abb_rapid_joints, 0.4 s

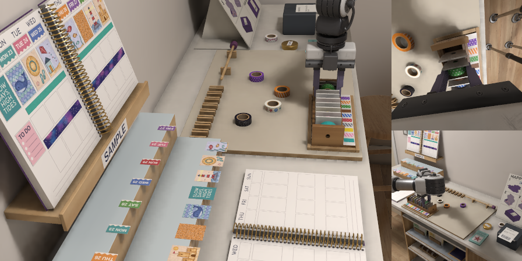R joints 62 97 -103 135 -94 75 -27, 576 23 67, 0 1 -100, -99 -17 0, 41. Torso joints 647. Camera 442 1105 647, 35 -77 -53, -93 -37 -8
MoveAbsJ [61.9,96.9,-103.4,134.8,-94.3,75.3,-26.9], vmax, fine, tool0;
g_MoveTo 40.6;
Set_torso [647.5];

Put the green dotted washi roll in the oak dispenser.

MoveAbsJ [61.6,96.7,-104.2,134.7,-95.2,75.1,-26.6], vmax, fine, tool0;
g_MoveTo 73.6;
